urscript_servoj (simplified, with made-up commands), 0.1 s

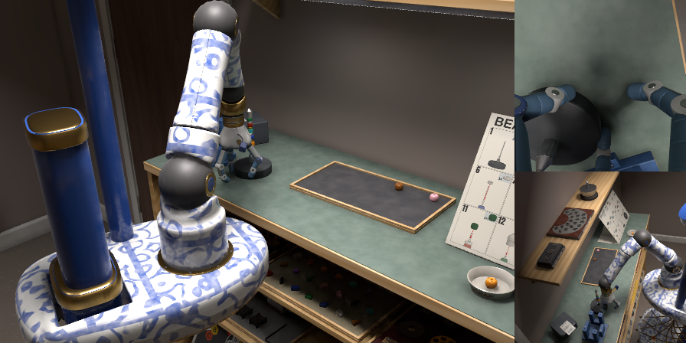R joints -43 32 15 106 -11 44 -77, 314 367 17, -1 -1 -100, -78 63 0, 64, tips 0 -39 143, 36 21 143, -32 24 143. Torso joints 552. Base. Camera -231 -987 694, 37 83 -42, 90 -43 -5
servoj([-0.7504, 0.5592, 0.2690, 1.8550, -0.2005, 0.7657, -1.3363])
rq_move(140)
set_thumb([0.000, -0.039, 0.143])
set_index([0.036, 0.021, 0.143])
set_middle([-0.032, 0.024, 0.143])
set_torso([0.552])
set_base([0.000, 0.000, 0.0000])

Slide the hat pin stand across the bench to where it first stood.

servoj([-0.7290, 0.6108, 0.2658, 1.7597, -0.2102, 0.8012, -1.3742])
rq_move(136)
set_thumb([0.000, -0.041, 0.143])
set_middle([-0.036, 0.021, 0.144])
